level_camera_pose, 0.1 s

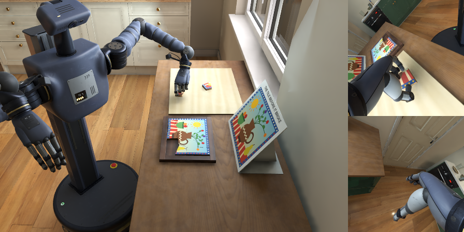R -363 578 581, 0 100 0, 77 0 -64, 96, tips 15 -12 123, 21 106 124, 4 106 125, -13 107 122, -28 104 102. L 20 849 1315, -1 100 0, 28 0 96, 28, tips 17 -18 107, 16 -77 108, 6 -45 63, -10 -41 57, -21 -41 52. Base. Camera 891, -1 61 79, 100 1 0
R409644395500600500577500436096t500500500i500500500m500500500r500500500l500500500 L505712579499600500528500596028t500500500i500500500m500500500r500500500l500500500 B500500500

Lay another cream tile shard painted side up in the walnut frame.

L506708571499600500515500599013t500494498i501508498r499500500l500499499
